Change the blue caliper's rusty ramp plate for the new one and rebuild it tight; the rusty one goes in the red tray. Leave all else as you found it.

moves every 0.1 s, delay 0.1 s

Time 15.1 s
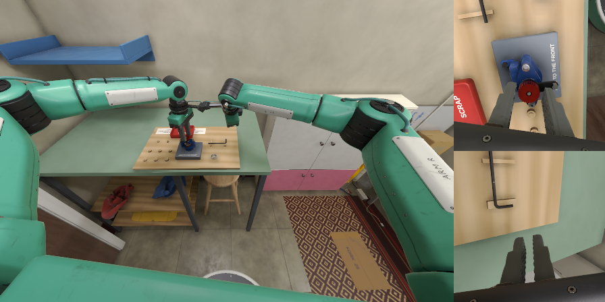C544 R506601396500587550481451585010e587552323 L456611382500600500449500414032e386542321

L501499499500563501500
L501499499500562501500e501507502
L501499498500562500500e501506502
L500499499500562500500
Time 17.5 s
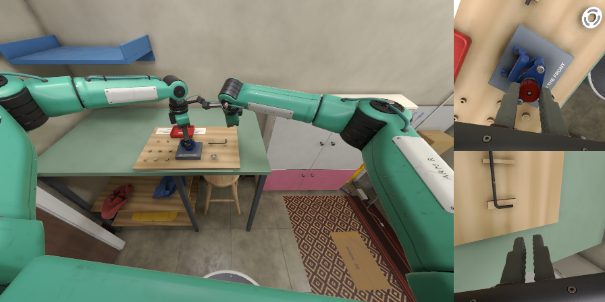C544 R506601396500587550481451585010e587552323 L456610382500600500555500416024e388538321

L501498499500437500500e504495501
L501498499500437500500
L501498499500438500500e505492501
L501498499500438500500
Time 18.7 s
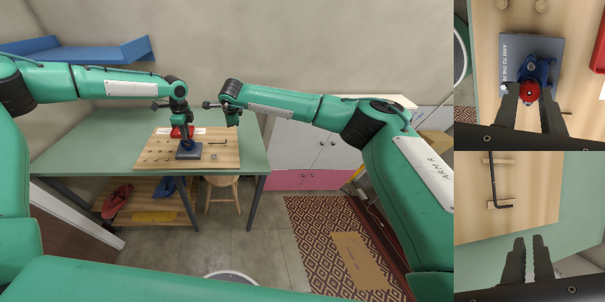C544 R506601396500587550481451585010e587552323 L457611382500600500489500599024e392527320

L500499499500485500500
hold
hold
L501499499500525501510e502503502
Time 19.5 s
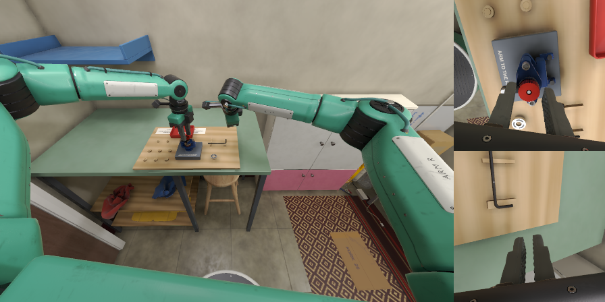C544 R506601396500587550481451585010e587552323 L456610382500600500551500586032e390531320

L501499498500562500500e499508502
L501499499500562500500
L501498499500562500500e500509503
L501499499500562500500
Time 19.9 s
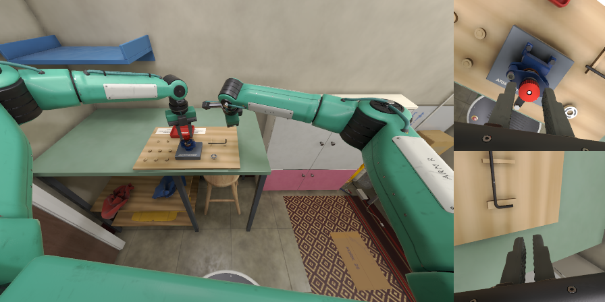C544 R506601396500587550481451585010e587552323 L456610382500600500599500514032e389534321

L501499499501563500500e501507503
L501499499501563500500
L500499499500563501500
L500499498500562501500e501509503
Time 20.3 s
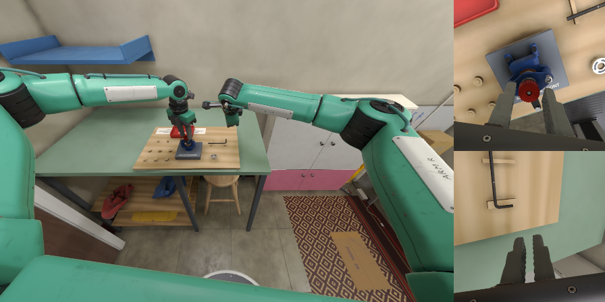C544 R506601396500587550481451585010e587552323 L456610382500600500572500431032e387538321

L501499499500562500500
L501498499500563500500e501505502
L501499499500563500500
L501499499501563500500e501505502
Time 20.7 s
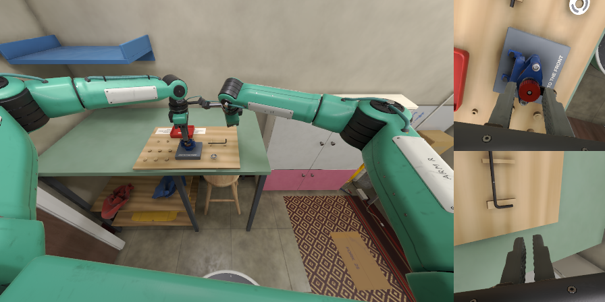C544 R506601396500587550481451585010e587552323 L456610382500600500491500400032e387540321

L501500498500562500500
L501498499500562500500
L501499499500562500500e501506502
L501499499501563500500
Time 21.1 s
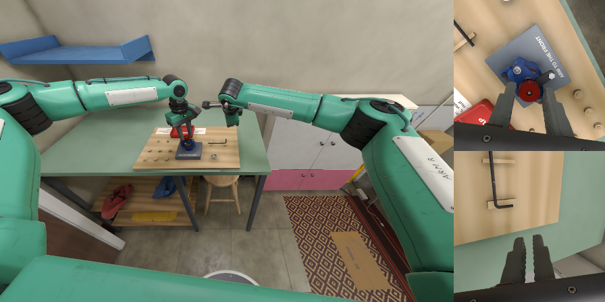C544 R506601396500587550481451585010e587552323 L456610382500600499417500445032e386543321

L501499498501563500500e501505502
L501499498500562500500
L500498499500558500500e502504502
L500499499500537500500
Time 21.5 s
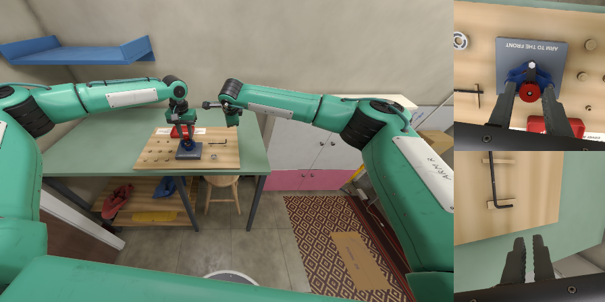C544 R506601396500587550481451585010e587552323 L456610382500600500404500529032e386545322

L501499499501515500500
hold
hold
L500499499500475500487
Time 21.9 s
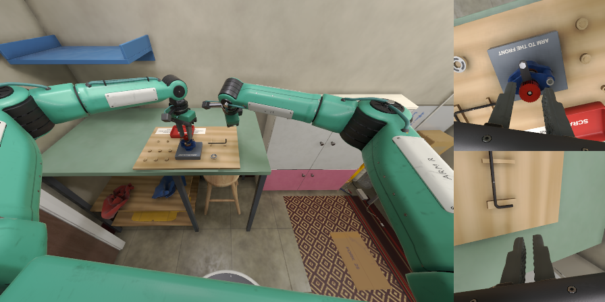C544 R506601396500587550481451585010e587552323 L457610382500600500409500542032e386545321

L500499499500450500500e504496502
L501499499500438500500
L501499499500438500500
L501499499500437500493e504496502
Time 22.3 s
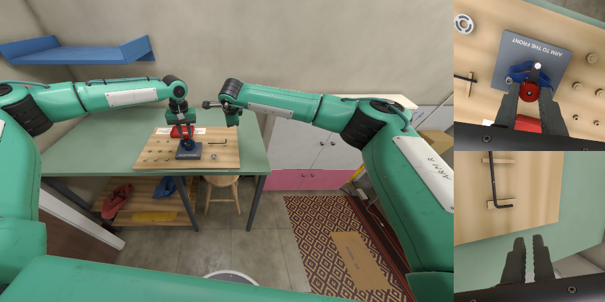C544 R506601396500587550481451585010e587552323 L456610382500600500406500465024e386543321

L500499499500437500504
L500499499500438500500e504494501
L500499499500438500500
L501499499500438500500e505495502
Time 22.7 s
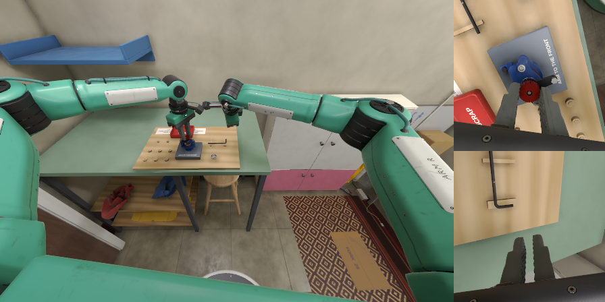C544 R505601396500587550481451585010e587552323 L456610382500600500469500405024e386541321

L501499499500437500500
L501499499500437500500e505494502
L500499499500437500500
L500499499500437500500e505492501
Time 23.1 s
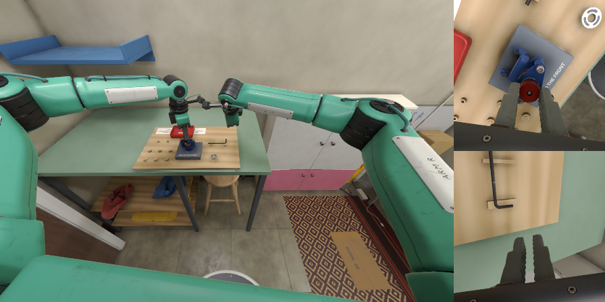C544 R506601396500587550481451585010e587552323 L456610382500600500555500417024e387538321

L500499499500438500500
L501499499500438500500
L501499499500437500500e504495501
L501499499500437500500
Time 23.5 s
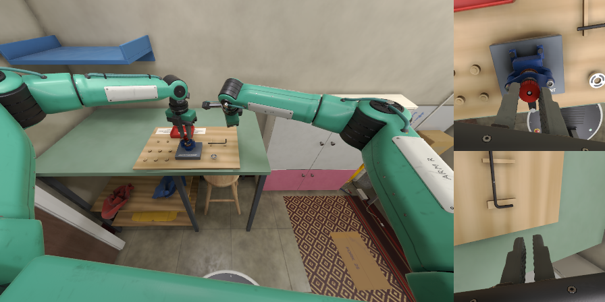C544 R506601396500587550481451585010e587552323 L456610382500600500600500491024e388536321

L501499499500438500500e505491500
L501499499500438500500
L501499499500437500500e506490500
L501499499501438500500
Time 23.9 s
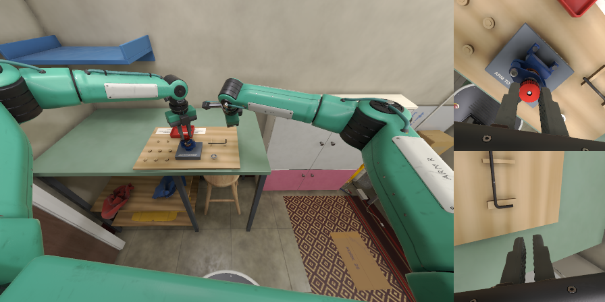C544 R506601396500587550481451585010e587552323 L456610382500600500569500573024e390532321

L501499499501438500500
L501499499500437500500e506493501
L501499499500441500500
L501499499500462500500
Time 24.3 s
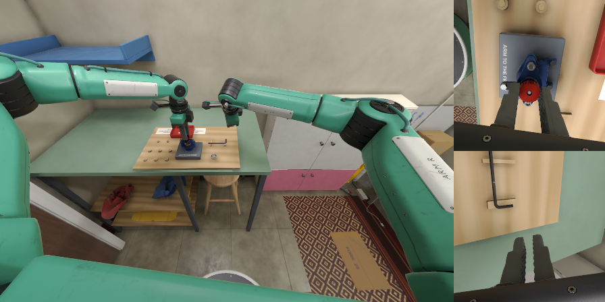C544 R506601396500587550481451585010e587552323 L456610382500600500488500599024e391528320

hold
hold
hold
L501499499500525500510e501503502
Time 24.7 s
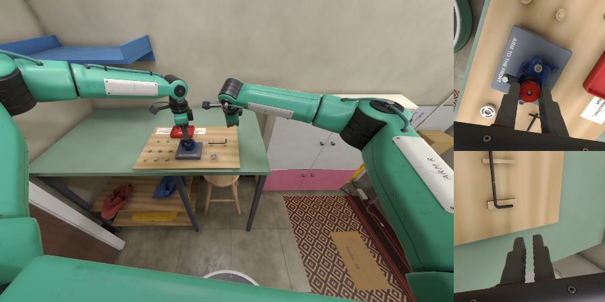C544 R506601396500587550481451585010e587552323 L456610382500600500476500597024e392528320

L501499499500550500508
L501499499500561500500e498509502
L500499498500562500500
L501498498501563500500
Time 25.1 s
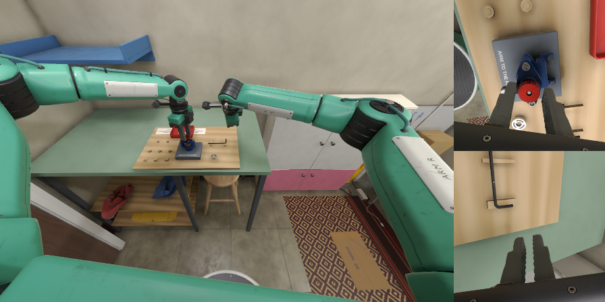C544 R506601396500587550481451585010e587552323 L456610382500600500551500586032e390531320

L501499499500563500500e498512503
L501499499500562500500
L501499499500562500500e500509503
L501499499500562500500
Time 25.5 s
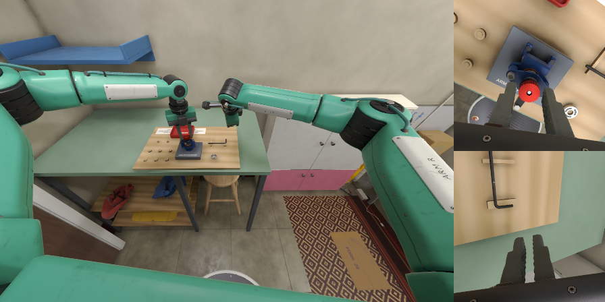C544 R506601396500587550481451585010e587552323 L456610382500600500599500513032e388535321

L501498499500563500500e501507503
L500499498500562500500
L500498499501562500500e501505502
L500499499501563500500
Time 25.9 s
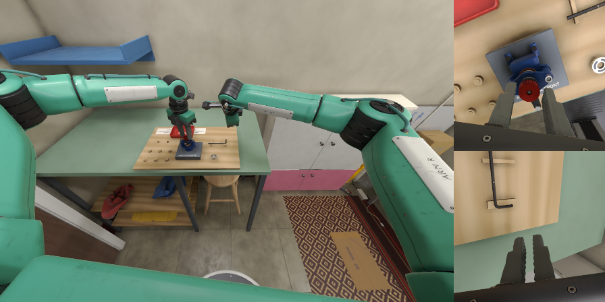C544 R506601396500587550481451585010e587553323 L456610382500600500572500431032e387538321

L501499499500563501500
L501499499500562501500e501509503
L502499499500562500500e501505502
L501499499500562500500
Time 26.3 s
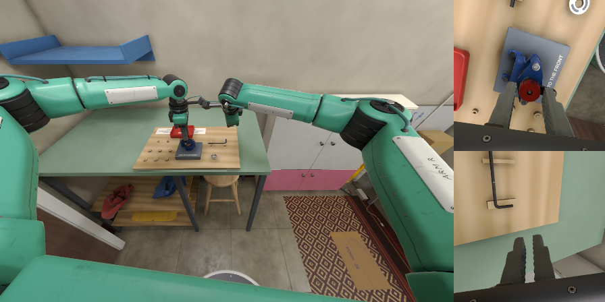C544 R506601396500587550481451585010e587552323 L456610382500600500491500400032e387540321

L501499498500563500500e501506502
L501499499501563500500
L501499499501562500500e501506502
L501499499500562500500
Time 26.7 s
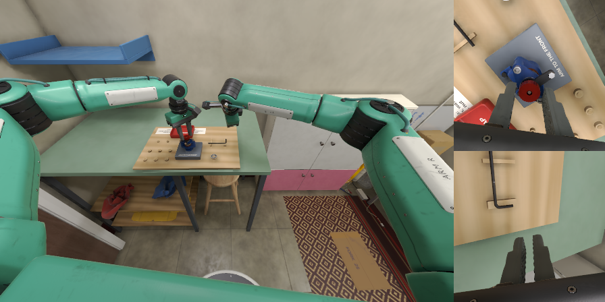C544 R506601396500587550481451585010e587552323 L456610382500600500416500445032e386543321

L500498499500562500500e501506502
L500499499500562500500
L501499498501559500500e502503502
L501500498500538500500
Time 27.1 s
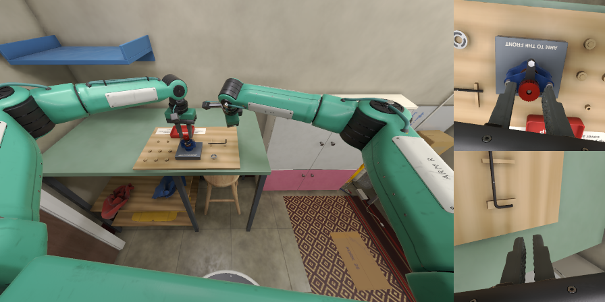C544 R506601396500587550481451585010e587552323 L456610382500600500404500529032e386545322

L501498499500515500500
hold
hold
L501499499500474500468
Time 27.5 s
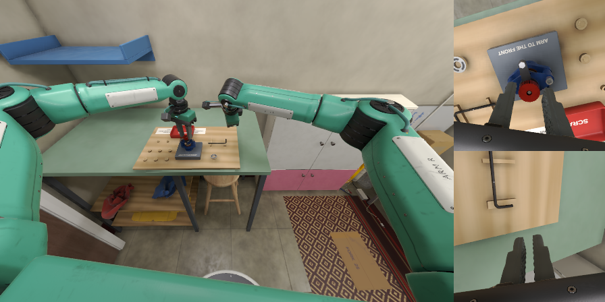C544 R506601396500587550481451585010e587552323 L456610382500600500409500542032e386545322

L501499499500450500500e502499501
L501499499500438500500
L501499499500438501500e503496501
L501499499500437500500e504493501
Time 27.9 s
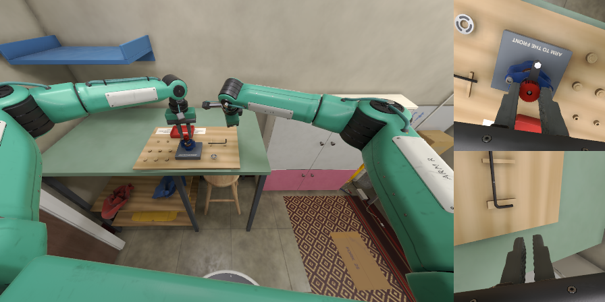C544 R506601396500587550481451585010e587552323 L456610382500600500406500465024e386544322

L501499499500438500500
L501499499500437500500
L501499499500438500500e503495501
L501499499500437500500
